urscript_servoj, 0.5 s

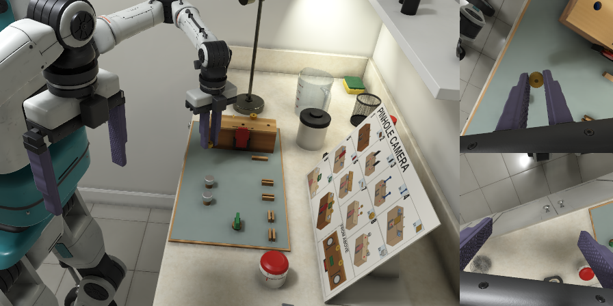R joints 132 48 -87 113 -49 108 -90, 312 -195 332, 0 0 -100, 29 96 0, 128. L joints 107 64 -106 120 96 -86 13, 388 282 97, 0 0 -100, 66 75 0, 20. Torso joints 360. Base. Camera 612 -649 789, -14 78 -60, 97 23 8
servoj([2.3032, 0.8407, -1.5229, 1.9745, -0.8565, 1.8899, -1.5794]) # right
rq_move(0) # right
servoj([1.8655, 1.1246, -1.8427, 2.0872, 1.6786, -1.5062, 0.2259]) # left
rq_move(214) # left
set_torso([0.360])
set_base([0.000, 0.000, 0.0000])

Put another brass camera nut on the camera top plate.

servoj([2.3009, 0.8426, -1.5243, 1.9785, -0.8589, 1.8870, -1.5789]) # right
servoj([1.8954, 1.2177, -1.8419, 2.0010, 1.6878, -1.5611, 0.7770]) # left
rq_move(254) # left
set_torso([0.362])
